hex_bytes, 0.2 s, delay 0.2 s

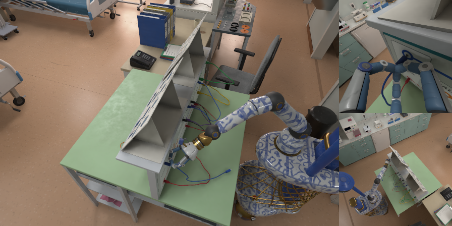R 6 915 471, -78 45 -44, -8 62 78, 0, tips 0 -8 132, 6 3 130, -7 7 133. Base. Camera 1185, 0 75 66, 100 0 0

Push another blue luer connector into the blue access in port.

81080D8157AC8B77F9FEC800800800800800800800800800800800800
